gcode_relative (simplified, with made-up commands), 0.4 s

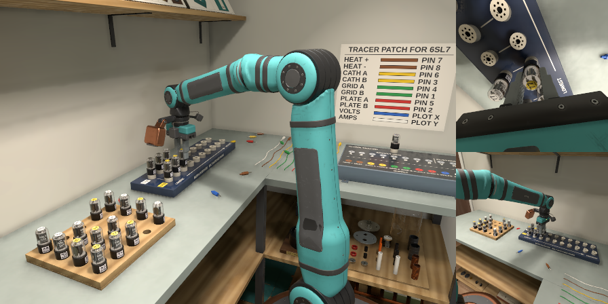R 534 -413 98, 0 0 -100, -85 52 0, 28. Base. Camera 227 745 514, 11 -94 -33, -99 -11 -2

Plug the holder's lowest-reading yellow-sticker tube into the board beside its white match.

G91 G1 X-1.1 Y-2.0 Z-11.1 A0.0 B0.0 C0.0 S0.3
